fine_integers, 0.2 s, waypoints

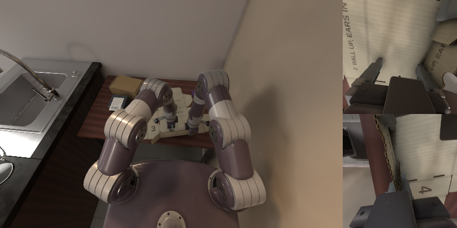R 402 -104 804, 0 0 -100, 98 17 0, 11. L 439 33 795, 0 0 -100, -98 -18 0, 93. Base. Head 3 57. Camera 11 4 1623, 54 3 -84, 5 -100 0
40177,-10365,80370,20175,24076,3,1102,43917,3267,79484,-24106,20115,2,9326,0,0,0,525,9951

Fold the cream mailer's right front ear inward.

40418,-10386,80354,20096,24134,63,0,44338,3655,83965,-24073,20080,-46,9400,-6,12,1,525,9951
